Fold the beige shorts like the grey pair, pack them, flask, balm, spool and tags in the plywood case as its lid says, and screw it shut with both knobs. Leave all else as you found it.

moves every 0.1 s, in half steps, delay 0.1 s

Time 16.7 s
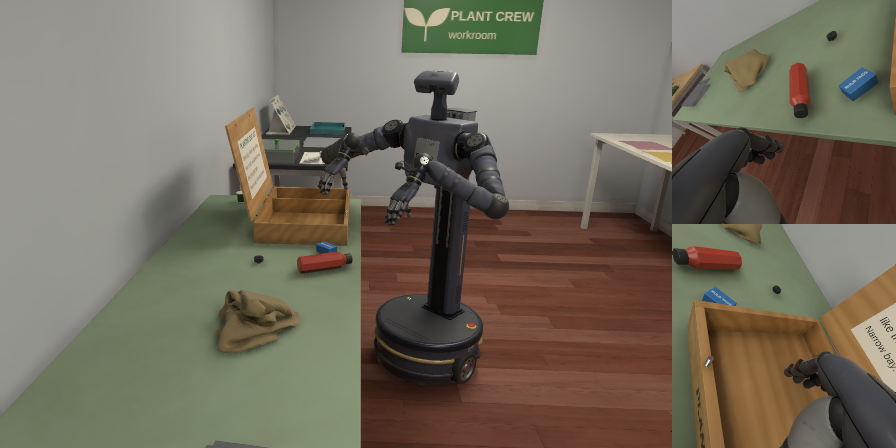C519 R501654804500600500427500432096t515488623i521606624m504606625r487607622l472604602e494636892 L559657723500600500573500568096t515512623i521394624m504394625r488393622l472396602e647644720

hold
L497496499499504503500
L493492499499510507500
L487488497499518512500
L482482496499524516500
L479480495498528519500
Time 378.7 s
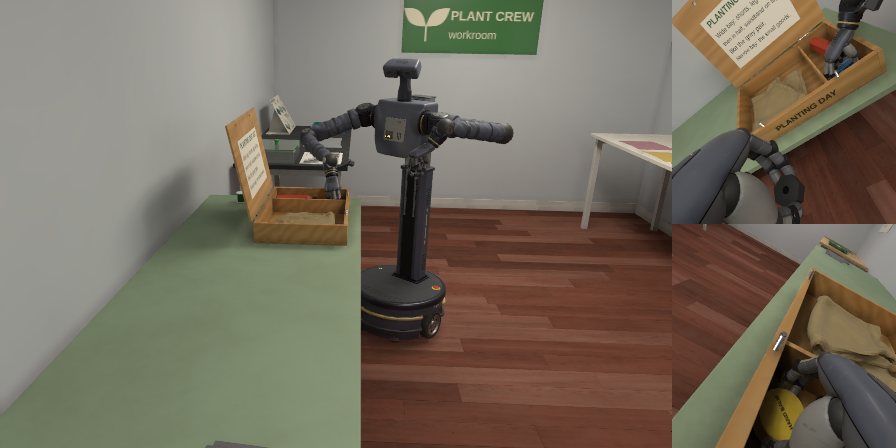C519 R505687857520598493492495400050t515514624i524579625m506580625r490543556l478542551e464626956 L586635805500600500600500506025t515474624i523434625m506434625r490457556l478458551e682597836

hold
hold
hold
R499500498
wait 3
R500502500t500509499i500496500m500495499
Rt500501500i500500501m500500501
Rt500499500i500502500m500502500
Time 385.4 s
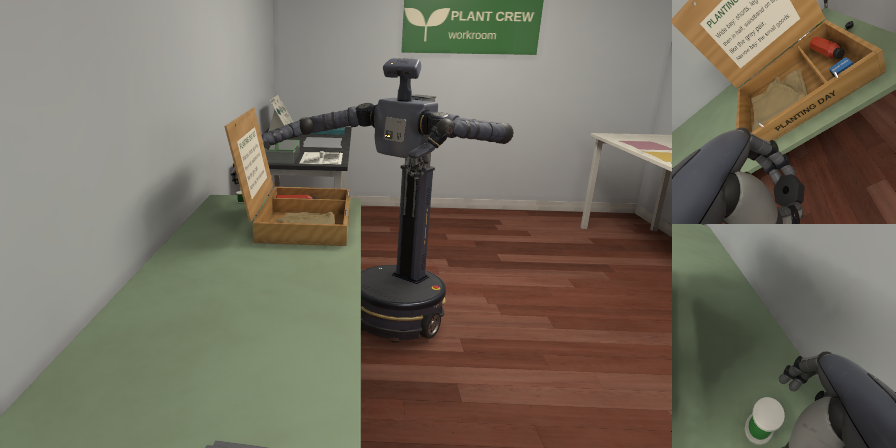C519 R387672890507595470429483432075t515501624i524592625m506592625r490540566l478539559e460617969 L586635805500600500600500506025t515474624i523434625m506433625r490457556l478458551e682597836

hold
hold
hold
hold
R499508498
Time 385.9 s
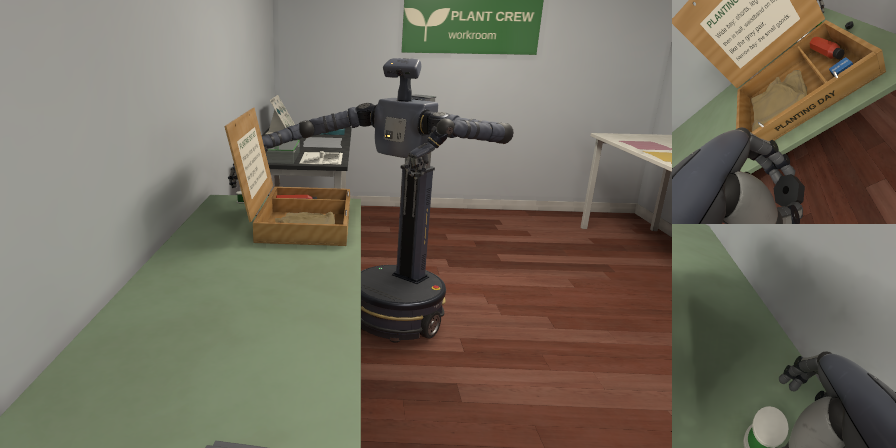C519 R385673888506595470429483432075t515501624i524592625m506592625r490540566l478539559e460617967 L586635805500600500600500506025t515474624i523434625m506433625r490457556l478458551e682597836

R498516496
R497526495
R497534495
R498538496
R500536500
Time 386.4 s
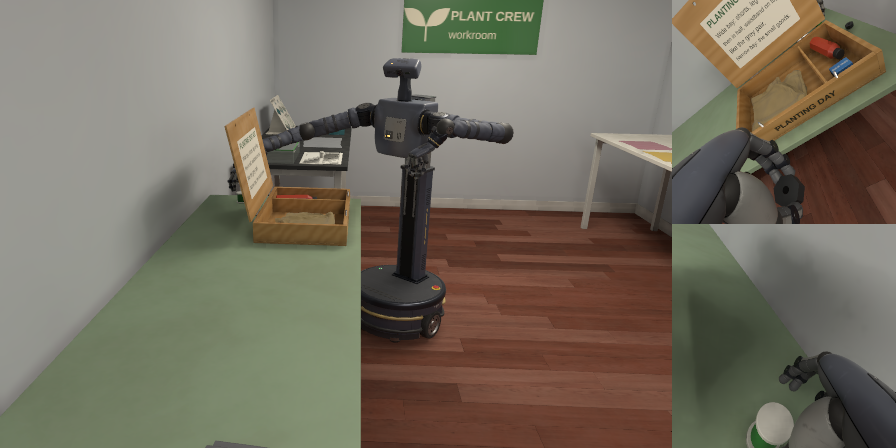C519 R385680887506595470429483432075t515501624i524592625m506592625r490540566l478539559e462621962 L586635805500600500600500506025t515474624i523434625m506433625r490457556l478458551e682597836

R501530502
R500522500
hold
R500502500
hold
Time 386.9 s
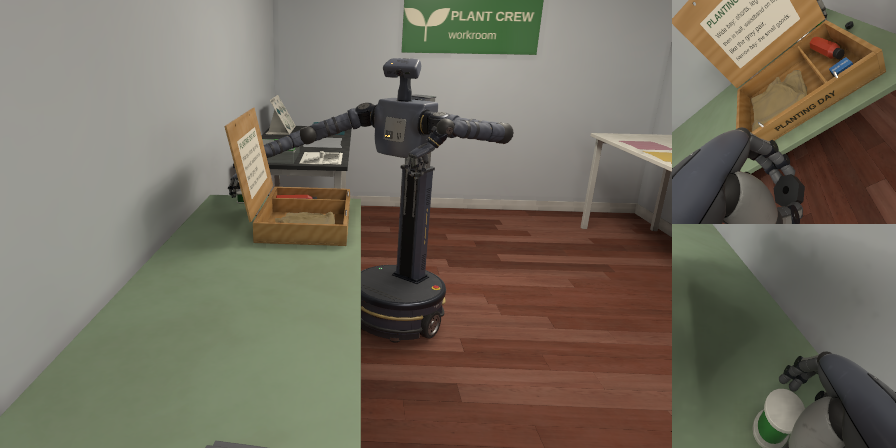C519 R385686887506595470429483432075t515501624i524592625m506592625r490540566l478539559e463624959 L586635805500600500600500506025t515474624i523434625m506433625r490457556l478458551e682597836

hold
Rt500504500i499496500m500496500
Rt500512500i499488500m500488500
Rm500489500
Rt500503500i500499500m500499500l501500500
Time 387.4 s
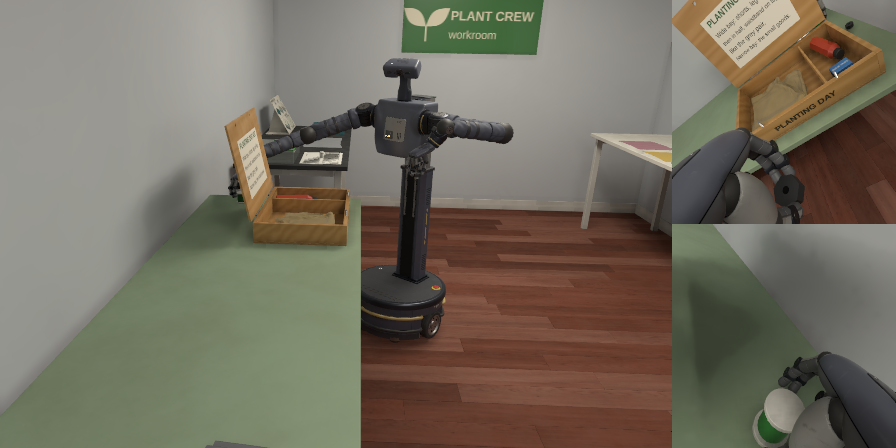C519 R385686887506595470429483432057t515510625i523582625m506582625r490540566l478539559e463624959 L586635805500600500600500506025t515474624i523434625m506433625r490457556l478458551e682597836

Rt501508500i500497500m500497500r500500498l501500499
Rt500499500i500499500m500499500r500500501l501500500
Rt500505500i500495500m500495500r500500499
Rt500499500i500499500m500499500r500500501l500500501
Rt500505500i500498500m500498500
Rt500502500i500497500m500497500
Rt500510500i500488500m500488500
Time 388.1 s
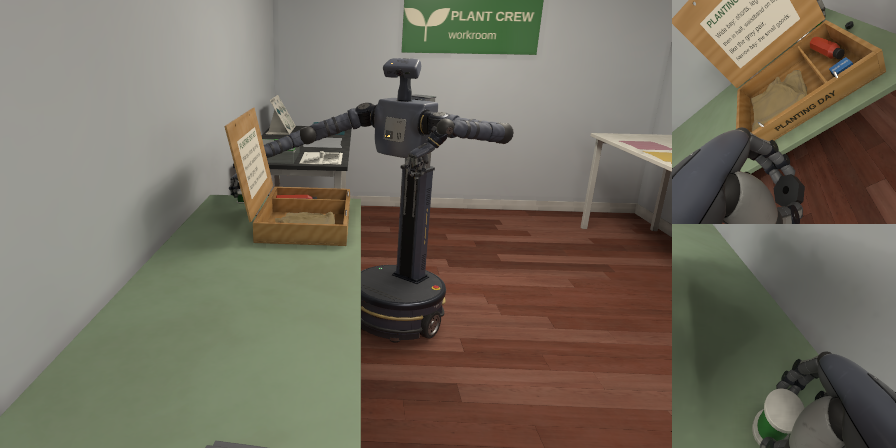C519 R385686887506595470429483432047t515516625i523579626m506579625r490540566l479539559e463624959 L586635805500600500600500506025t515474624i523434625m506433625r490457556l478458551e682597836

Rt500502500i500498500m500498500
Rt500509499i500496499m500496499r500500498l500500499
Rt501513497i500495498m500496498r500500497l501500497
Rt501516497i500492499m500493498
Rt501513497r500500497
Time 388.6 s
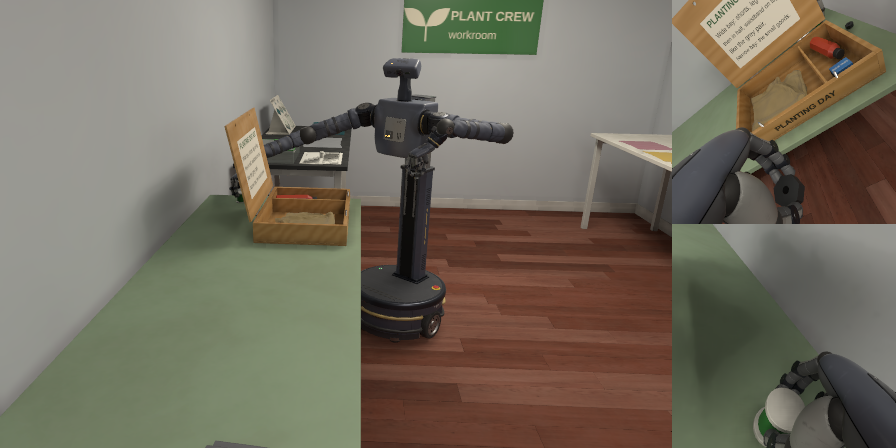C519 R385686887506595470429483432034t515523624i524572625m506572625r490540563l479539557e463624959 L586635805500600500600500506025t515474624i523434625m506433625r490457556l478458551e682597836

Rt501510498r500500497l501500497
Rt501508498i499496499m500496499
Rr500500497
Rr500500497l500500498
hold
hold
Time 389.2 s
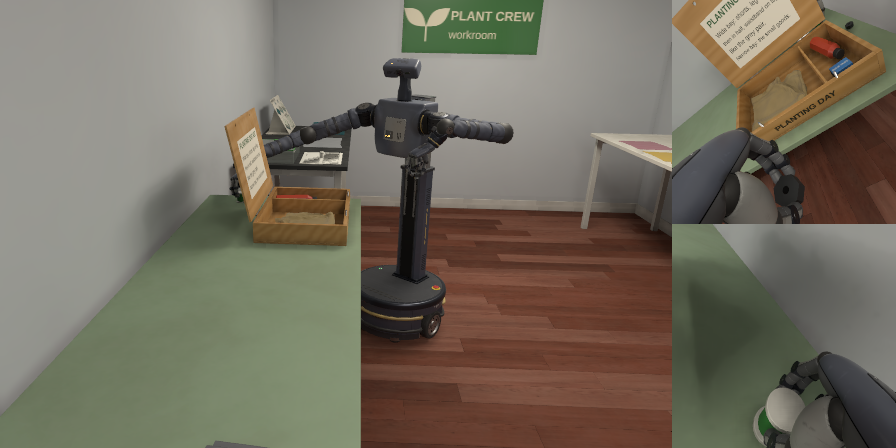C519 R385686887506595470429483432034t515523624i524572625m507572624r491540559l479539553e463624959 L586635805500600500600500506025t515474624i523434625m506433625r490457556l478458551e682597836

R502476504r499501498l500501499
R505454511e486466552
R512446523
R520456530r500501499l500501499
R522460534t500511498i500496500m499495499r500502499
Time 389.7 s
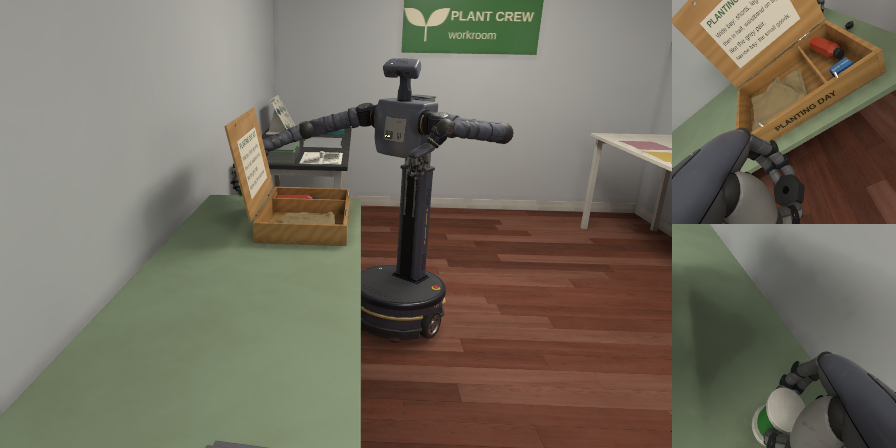C519 R387676891505595470429483432034t515523624i523571625m507572624r490541557l479540552e460617972 L586635805500600500600500506025t515474624i523434625m506433625r490457556l478458551e682597836

R522462536t501512498i500495500m499494499l500501499
R523462537t501513498l500501499
R524464535t501514498i499493499m500493499r500501499
R515476521t501514497
Rm500493498
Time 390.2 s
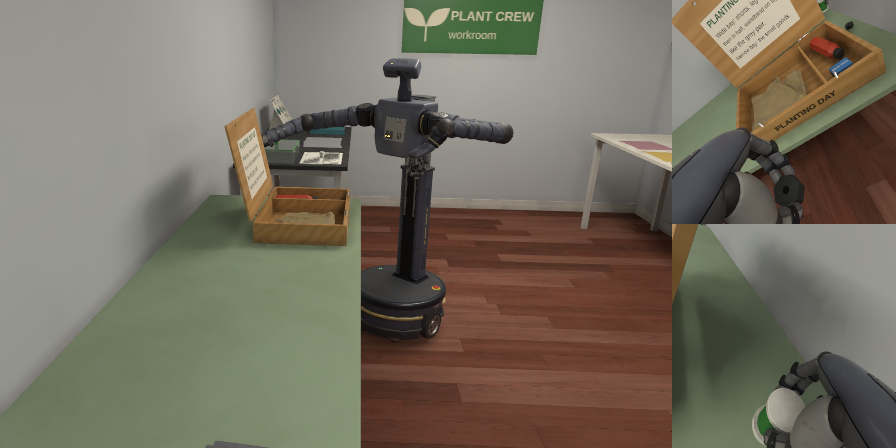C519 R393667900505595470429483432033t515523625i524571625m506571625r490543556l478542551e461611987 L586635805500600500600500506025t515474624i523434625m506433625r490457556l478458551e682597836

hold
hold
hold
R501498502
R501498502
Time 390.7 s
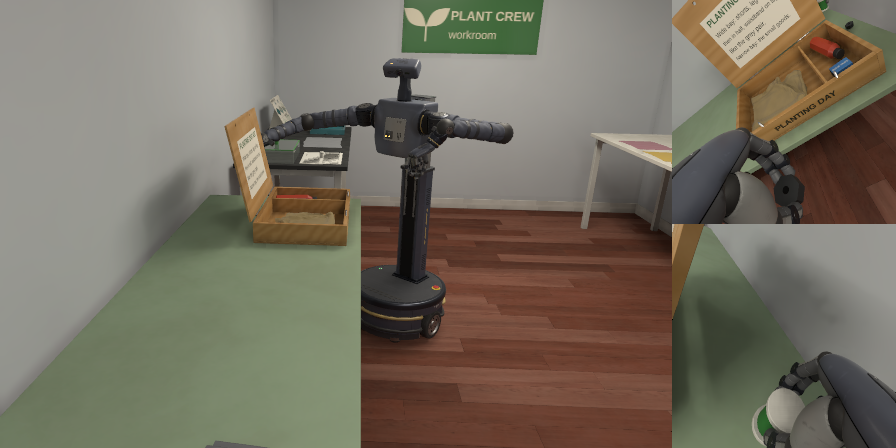C519 R393667899506595470429483432033t515523624i524571625m506571625r490543556l478542551e460611987 L586635805500600500600500506025t515474624i523434625m506433625r490457556l478458551e682597836

R501498502
hold
hold
R522490513498502501500
R544480525
R559472537500504500500
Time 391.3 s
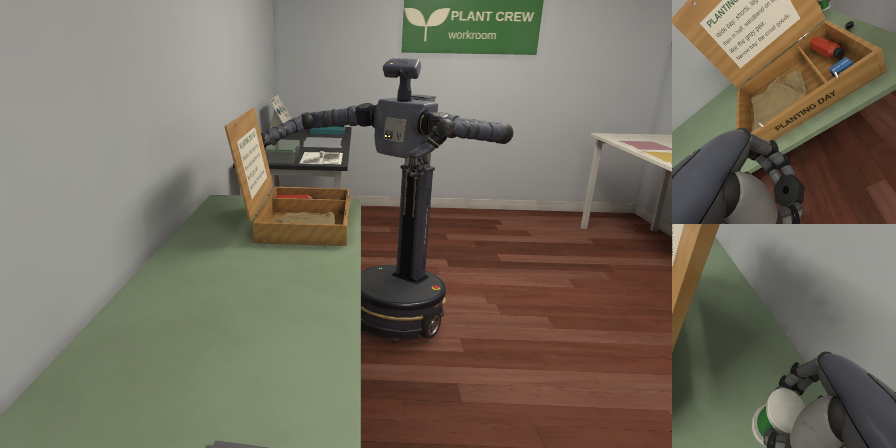C519 R397665902505595469428482433033t515523624i524571625m506571625r490543556l478542551e462608994 L585635805500600500600500506025t515474624i523434625m506433625r490457556l478458551e682597836

R569468539500506500500
R576468540500506500500
R580470534499506498500
R582472521499506498500
R584476507501508497500
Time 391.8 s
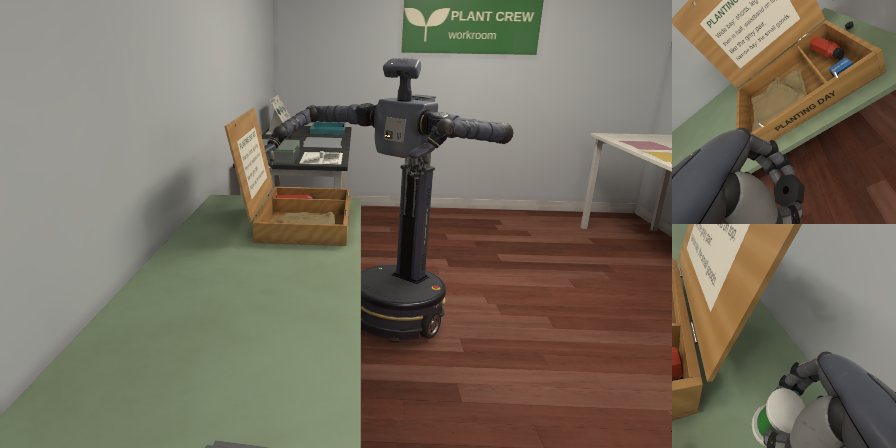C519 R417657911503595469424482437033t515523624i524571625m506571625r490543556l478542551e469602999 L586635805500600500600500506025t515474624i523434625m506433625r490457556l478458551e682597836

R585480486501510497500
R586484470500512500500
R587486459500514500500
R586488452499514498500
R583488447499514498500e474508453
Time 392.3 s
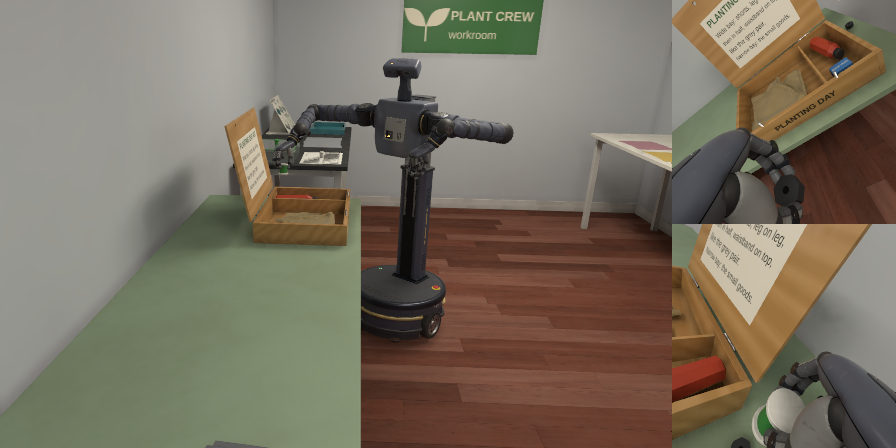C519 R440653903500595469418482446033t515523624i524571625m506571625r490543556l478542551e469602999 L586635805500600500600500506025t515474624i523434625m506433625r490457556l478458551e682597836

R580492446502514499500
R575492440500514500500
R567498433499514498500
R558502424500514500500
R551504418502514499500
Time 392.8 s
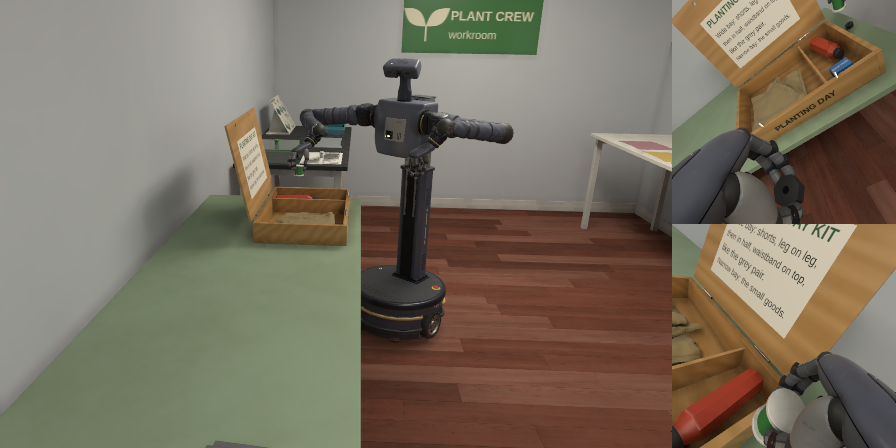C519 R459652886496595469411482458033t515523624i524570625m506571625r490543556l478542551e461607990 L586635805500600500600500506025t515474624i523434625m506433625r490457556l478458551e682597836

R544508413502516499500e485520373
R540510410500516500500t500515497e496516372
R539514413500514500500
R537520418500514500500
R530530431500510500500
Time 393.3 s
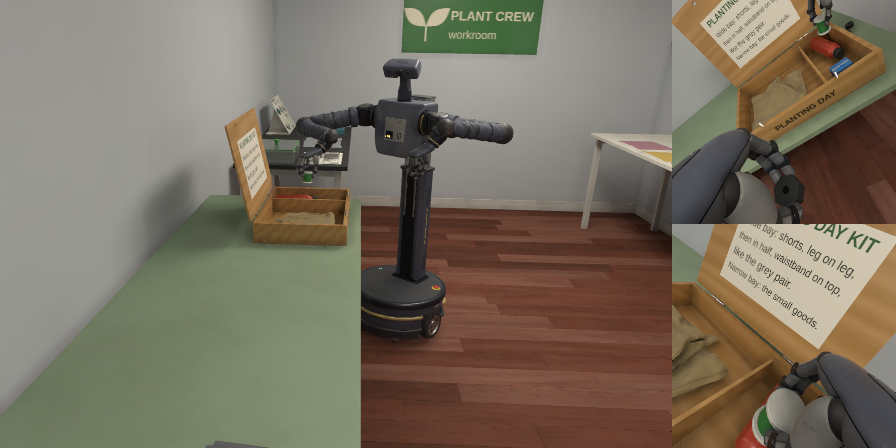C519 R469655862492595470406483470033t515523625i523570625m506571625r490543556l478542551e460614957 L586635805500600500600500506025t515474624i523434625m506433625r490457556l478458551e682597836

R523540444500506500500
R515546459
R512546470e515518468
R505528484
hold
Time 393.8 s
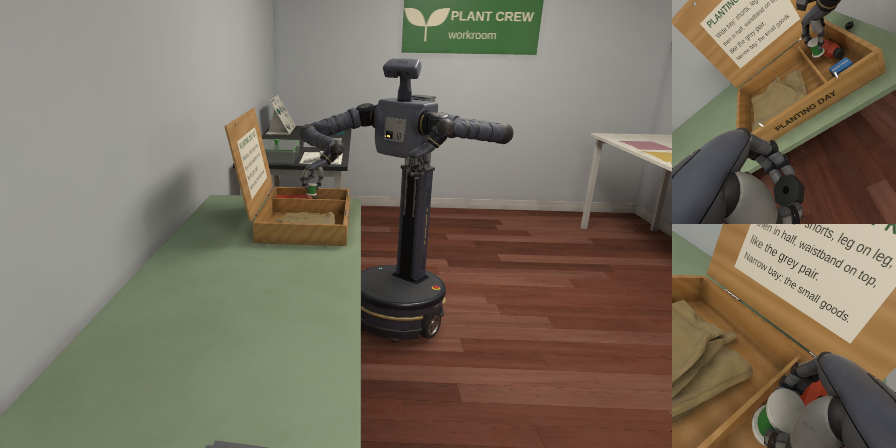C519 R473666852491595471405483473033t515523625i523570625m506571625r490543556l478542551e465619945 L586635805500600500600500506025t515474624i523434625m506433625r490457556l478458551e682597836

hold
hold
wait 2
R499500498
hold
hold
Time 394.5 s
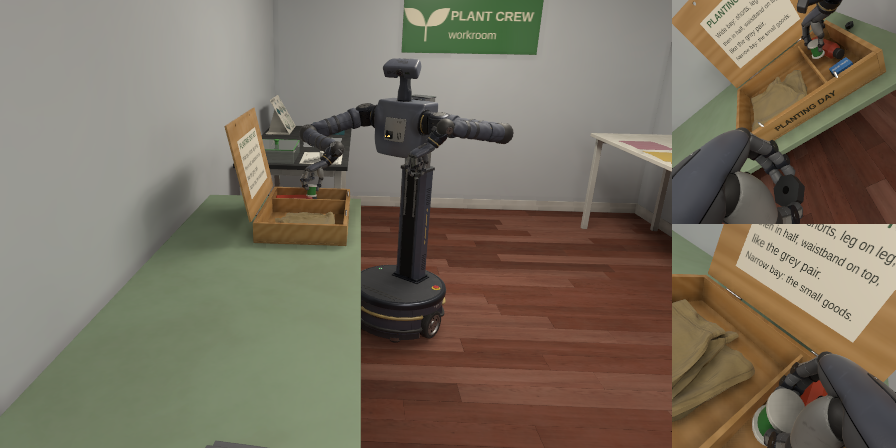C519 R473666852491595471405483473033t515523625i523570625m506571625r490543556l478542551e465619945 L586635805500600500600500506025t515474624i523434625m506433625r490457556l478458551e682597836

hold
R500506500
R500514500502502499500
R500522500505502497500 Lt502479493
R500528500507500496500
R500532500507500496500
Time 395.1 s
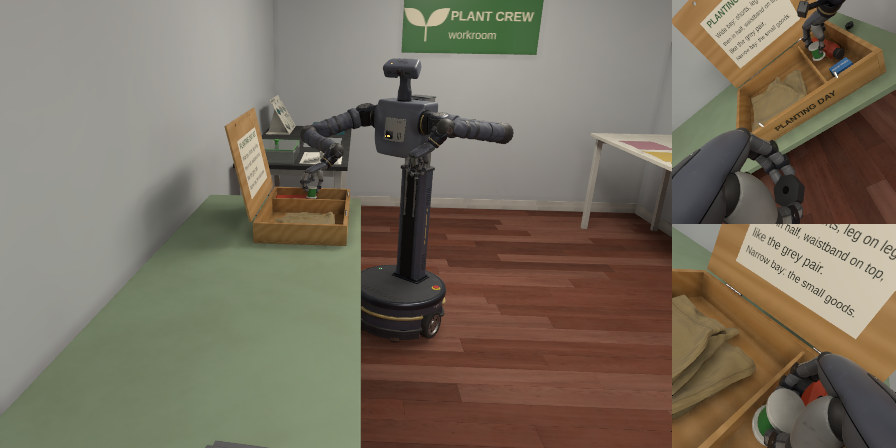C519 R473669852492596473405485473033t515523625i523570625m506571625r490543556l478542551e466621944 L586635805500600500600500506025t515474624i523434625m506433625r490457556l478458551e682597836

R502532499507502496500
R502532499
R500530500
R498530501
R500530500e503508501
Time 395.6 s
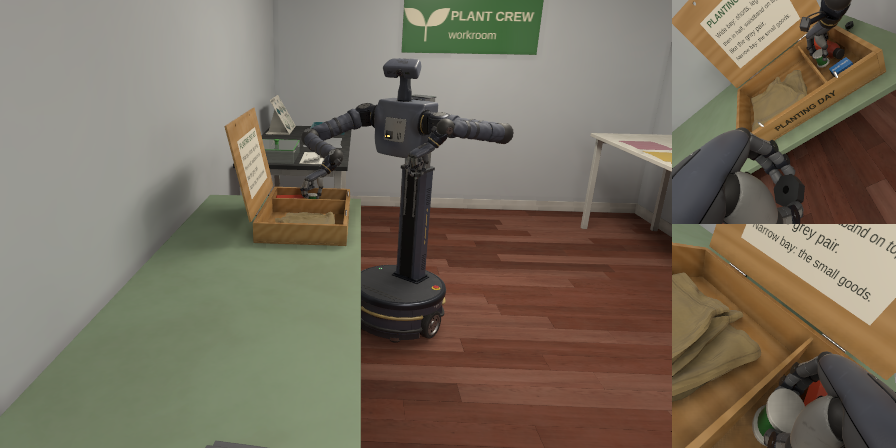C519 R473678851494597477404488474033t515523625i523570625m506571625r490543556l478542551e467625943 L586635805500600500600500506025t516474624i523434625m506434625r490457556l478458551e682597836

R500526500
R500516500 Lt500479494
R501508502
hold
R500500500
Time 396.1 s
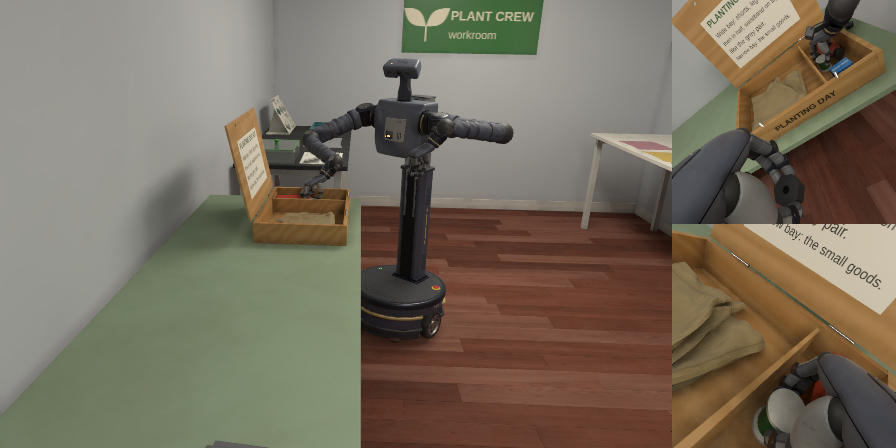C519 R473683851494597477404488474033t515523625i523570625m506571625r490543556l478542551e468626943 L586635805500600500600500506025t515474624i523434625m506434625r490457556l478458551e682597836

hold
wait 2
Rt501507498i499497499m500497499
Rt500499500i500499500m500499500
Rt500498500i500502500m500501500
Rt500498500i500503500m500503500
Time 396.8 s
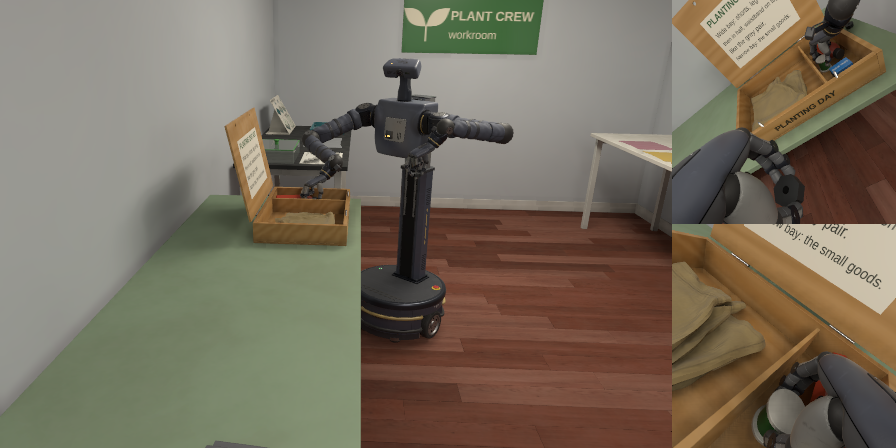C519 R473683851494597477404488474036t515521625i523571625m506572625r490543556l478542551e468626943 L586635805500600500600500506025t515474624i523434625m506434625r490457556l478458551e682597836

Rt500498500i500504500m500504500
hold
Rm500501500
Rt500499500m500499500r500498502l500499502
Rt500492500i500508500m500507500r500499503l500499503
Rr500498507l501498506
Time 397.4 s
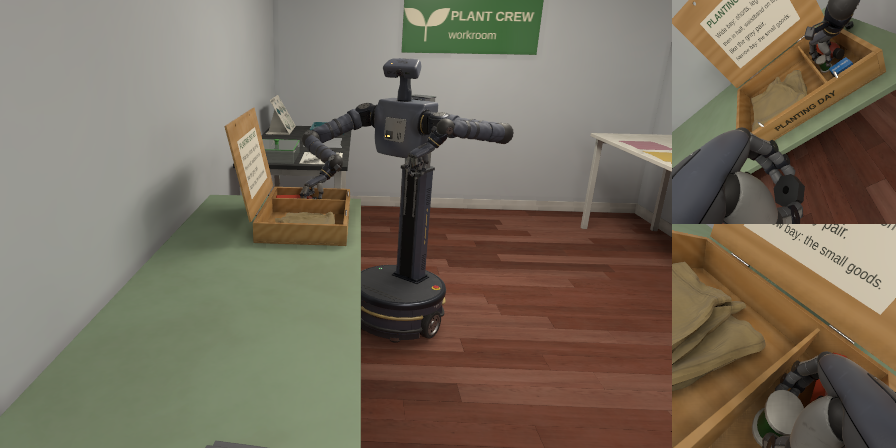C519 R473683851494597477404488474041t514519625i523575625m506575625r490542556l478541551e468626942 L586635805500600500600500506025t515474624i523434625m506434625r490457556l478458551e682597836

Rl500500504
Rl500500502
Rr500500502l500500502
Rr500500502
Rr500500502
Rr500500502l500500502
Rr500500502
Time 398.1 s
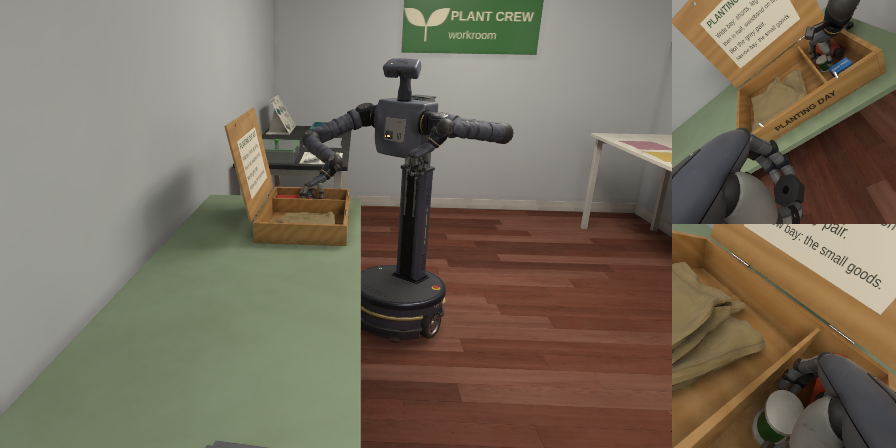C519 R473683851494597477404488474056t514511625i523582625m506582625r490540565l478540559e468626943 L586635805500600500600500506025t515474624i523434625m506434625r490457556l478458551e682597836

Rl501500501
Rl501499501
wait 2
R500474500
R501448502
R498436505500498500500
R496438511500496500500e484466513
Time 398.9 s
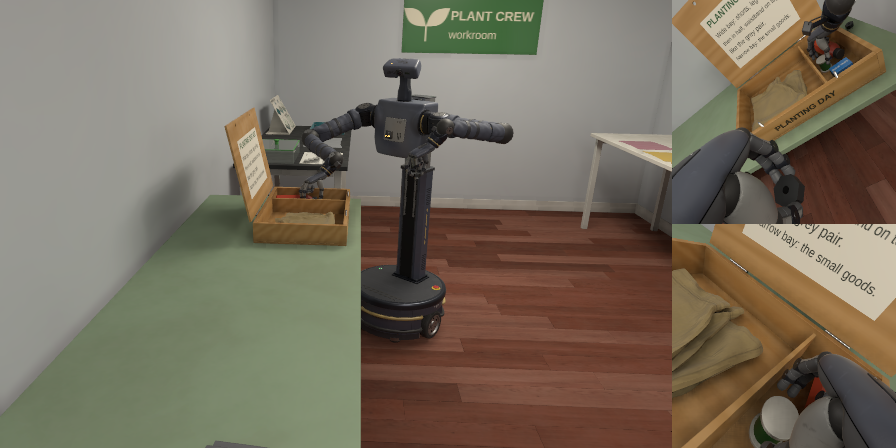C519 R473676852494597477404488473056t514511625i523582625m506582625r490540566l479539560e466623943 L586635805500600500600500506025t515474624i523434625m506434625r490457556l478458551e682597836

R492440520500494500500e480464523
R491444527500492500500m500501500e480468532
R491446531498490501500e481470539
R491444531499490503500
R489444532501490502500
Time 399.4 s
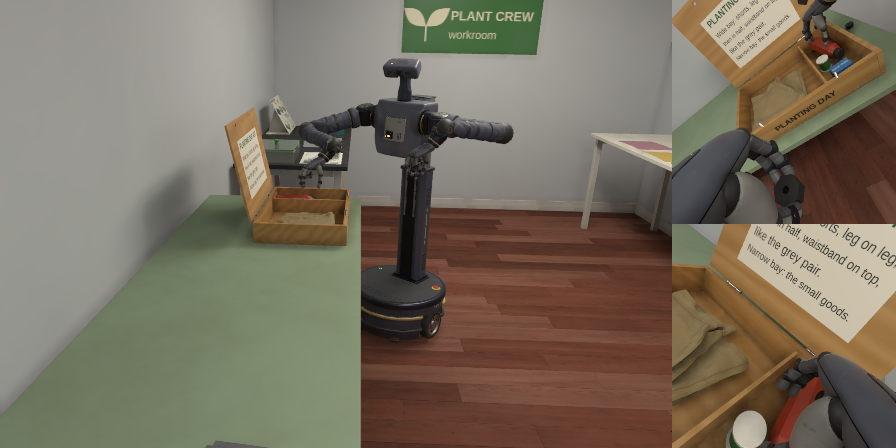C519 R472661858495597475407487467057t514511625i523582625m506583625r490540566l479539560e461614952 L586635805500600500600500506025t515474624i523434625m506434625r490457556l478458551e682597836

R489450528500490500500
R495470516500494500500
R498488505 Lt499479494
hold
hold
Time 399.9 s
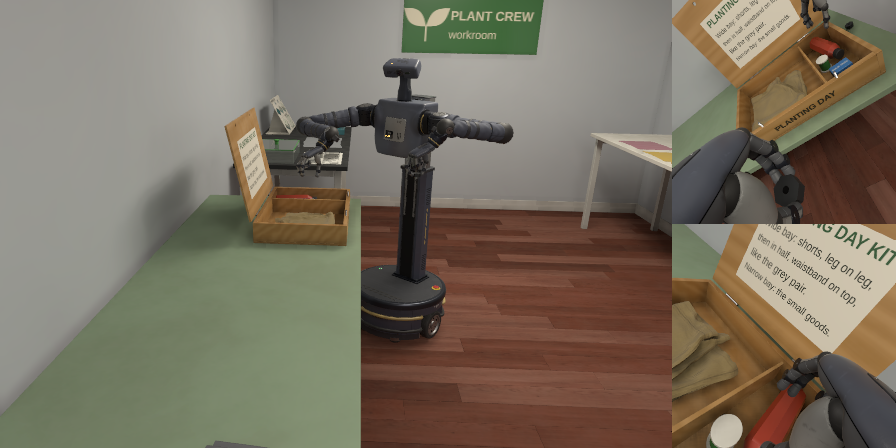C519 R470652863496597475409486462057t514511625i523582625m506583625r490540566l479539560e460611957 L586635805500600500600500506025t514474624i523434625m506433625r490457556l478458551e682597836

hold
hold
R501498502 L500496500
R500490500e500486500 L500488500e500490500
R500478500e500474500 L500478500e500476500
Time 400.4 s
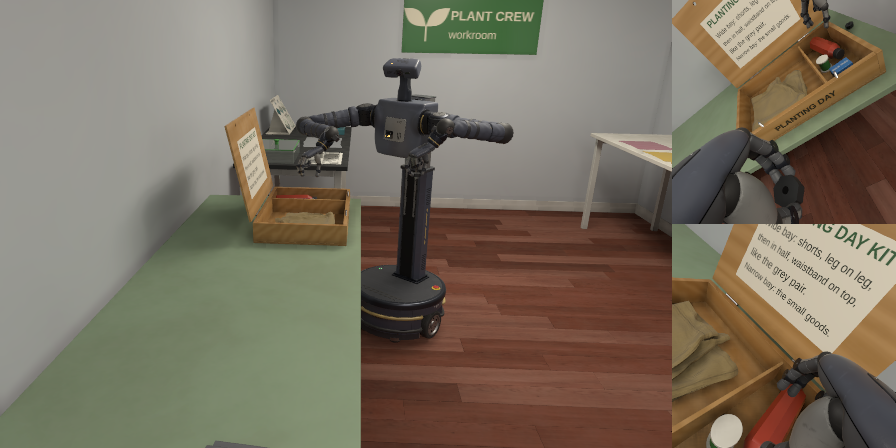C519 R470651862496597476409486462057t514511625i523582625m506583625r490540566l479539560e460610957 L586634805500600500600500506025t514475624i523435625m506433625r490457556l478458551e682596836

R500466500e500464500 L501466502e500464500
R501456502e500458500 L501456502t502479494e500460500
R501446502e500454500 L500446500e499458498
R500448500e500454500 L500448500e499458498
R500454500e500456500 L498456501e500458500
